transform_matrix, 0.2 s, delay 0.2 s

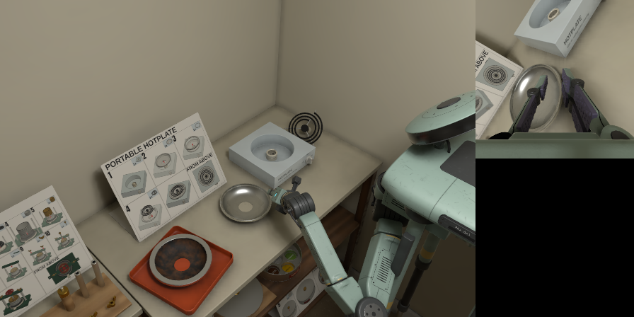R 580 163 82, 72 -37 -59, -69 -53 -50, 26. Camera -141 1058 1256, 54 -53 -66, -70 -71 -1
matrix: 0.127 -0.685 0.717 0.580 -0.764 -0.528 -0.370 0.163 0.632 -0.501 -0.591 0.082; gripper: 0.026

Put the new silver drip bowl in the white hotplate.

matrix: 0.117 -0.690 0.714 0.580 -0.760 -0.525 -0.383 0.162 0.639 -0.498 -0.586 0.078
